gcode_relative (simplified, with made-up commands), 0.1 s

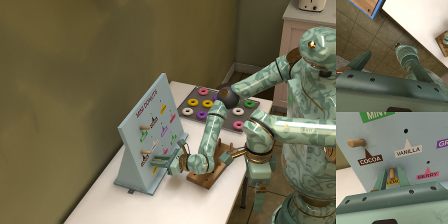R 643 -102 94, 88 -39 -25, -40 -91 0, 28. L 359 386 434, 0 0 -100, 0 -100 0, 110. Base. Camera 567 1164 1279, 1 -80 -60, -100 1 -4

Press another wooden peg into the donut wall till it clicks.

T1 G91 G1 X-9.6 Y3.8 Z1.6 A0.4 B0.9 C0.1 S28.5
